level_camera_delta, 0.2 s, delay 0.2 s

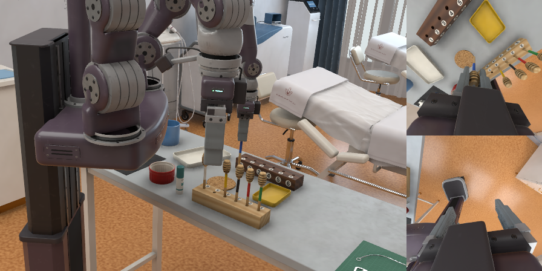R 33 301 728, 0 100 0, -3 0 -100, 94. L 155 542 1400, -1 100 -1, -5 -1 -100, 24. Base. Camera 740, 2 36 93, 100 -5 0

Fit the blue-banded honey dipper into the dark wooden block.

R500500500 L541493550500464500476 B500500500
